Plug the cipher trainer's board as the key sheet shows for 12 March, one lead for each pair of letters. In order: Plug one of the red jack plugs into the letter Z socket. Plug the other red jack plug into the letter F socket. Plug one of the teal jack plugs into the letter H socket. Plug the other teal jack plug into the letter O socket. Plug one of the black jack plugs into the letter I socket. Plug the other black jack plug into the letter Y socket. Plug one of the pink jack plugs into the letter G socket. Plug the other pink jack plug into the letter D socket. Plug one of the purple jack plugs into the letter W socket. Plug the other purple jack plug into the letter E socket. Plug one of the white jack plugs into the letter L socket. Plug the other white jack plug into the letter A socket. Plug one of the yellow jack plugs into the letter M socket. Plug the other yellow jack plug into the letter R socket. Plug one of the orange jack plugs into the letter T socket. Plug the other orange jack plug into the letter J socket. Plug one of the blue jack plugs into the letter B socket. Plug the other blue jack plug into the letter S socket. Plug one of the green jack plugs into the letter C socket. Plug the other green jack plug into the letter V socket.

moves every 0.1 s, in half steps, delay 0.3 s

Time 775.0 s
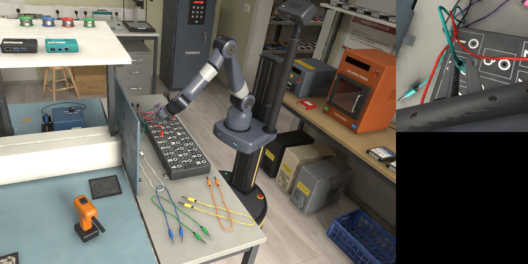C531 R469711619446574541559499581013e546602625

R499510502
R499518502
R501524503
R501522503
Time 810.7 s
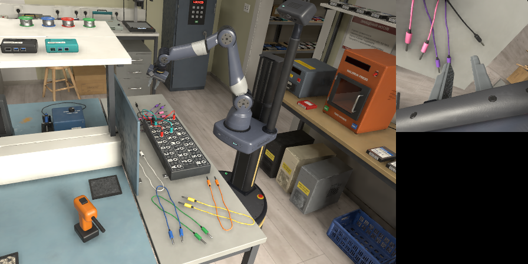C531 R456686672472592528405469507030e548597652

R460516530535490496500
R459524529535490496500
R460536527535490493500
R460550522534490491500
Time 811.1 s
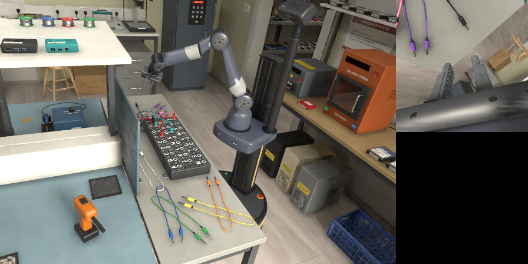C531 R447688681472580553404473490030e539602650

R463566517531490491500
R467584515526490488500
R476590511520492487500
R487586506512494489500
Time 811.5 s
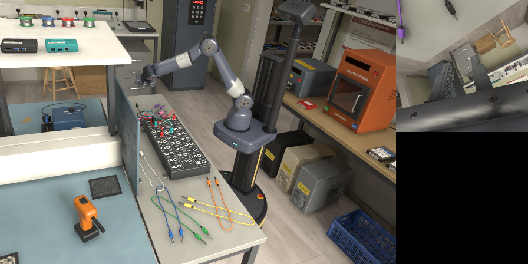C531 R439694686472568568404481479030e526611648

R494570501505496492500
R497548501503498495500
R500530500502500497500
R503512499499500497500
